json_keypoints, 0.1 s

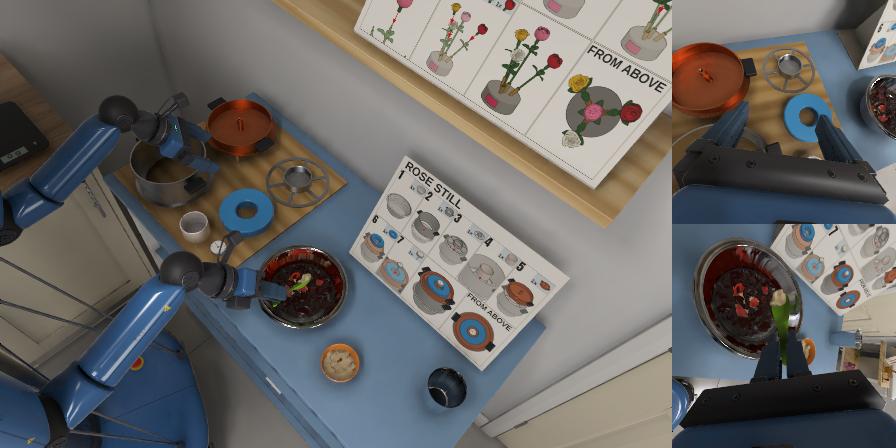R 510 -113 137, 71 -17 -68, 56 -45 70, 13. L 488 273 188, 69 -7 -72, -10 -100 0, 94. Base. Camera 389 -522 1050, 28 47 -83, 90 -42 6
{"right": {"points": [424.7, -93.1, 218.8, 501.2, -105.5, 125.7, 519.5, -120.4, 148.5]}, "left": {"points": [405.0, 281.1, 274.3, 482.3, 216.3, 187.9, 493.4, 329.7, 187.9]}, "base": [0.0, 0.0, 0.000]}

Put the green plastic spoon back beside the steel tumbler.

{"right": {"points": [423.7, -86.0, 215.8, 506.2, -107.9, 130.8, 517.7, -114.1, 146.0]}, "left": {"points": [405.1, 281.1, 274.3, 482.4, 216.3, 187.9, 493.5, 329.8, 187.9]}, "base": [0.0, 0.1, 0.000]}
